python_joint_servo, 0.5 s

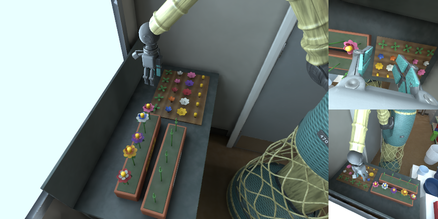R joints 145 16 -19 100 -3 -43 12, 708 -511 258, 0 -1 -100, -57 -82 0, 65. Torso joints 638. Base. Camera 808 222 912, -13 -62 -78, -97 22 -2
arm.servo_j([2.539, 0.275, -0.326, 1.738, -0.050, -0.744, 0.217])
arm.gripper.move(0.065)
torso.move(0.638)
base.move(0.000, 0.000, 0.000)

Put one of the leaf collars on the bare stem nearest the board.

arm.servo_j([2.395, 0.255, -0.345, 1.747, 0.097, -0.606, 0.442])
arm.gripper.move(0.054)
